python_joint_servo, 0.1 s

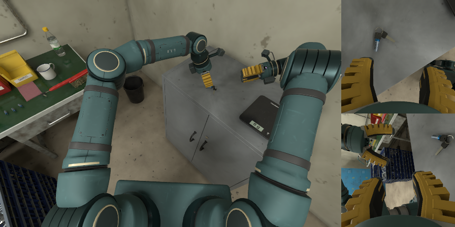R joints 7 56 -40 65 66 104 108, 618 -301 164, 1 91 -41, 41 -38 -83, 41. L joints 2 71 52 69 125 -59 -33, 634 -146 131, 4 -42 -91, -100 -9 0, 62. Torso joints 158. Camera 81 3 643, 56 2 -83, 4 -100 0
right.servo_j([0.126, 0.979, -0.706, 1.137, 1.159, 1.810, 1.893])
right.gripper.move(0.041)
left.servo_j([0.032, 1.246, 0.905, 1.206, 2.190, -1.035, -0.578])
left.gripper.move(0.062)
torso.move(0.158)

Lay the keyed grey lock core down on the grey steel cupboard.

finish()
